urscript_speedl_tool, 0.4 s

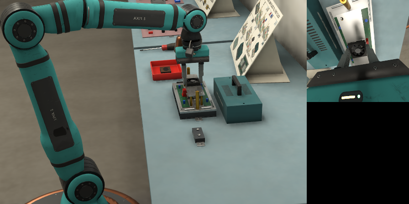R 101 693 1603, 0 100 0, -100 0 -7, 45. Base. Camera 782, -2 43 90, 100 5 0

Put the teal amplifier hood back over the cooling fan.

speedl(in_tool([0.000, 0.000, -0.006, 0.00, 0.00, -0.02]), a=5)
rq_move(114)
set_base([0.000, 0.000, 0.000])
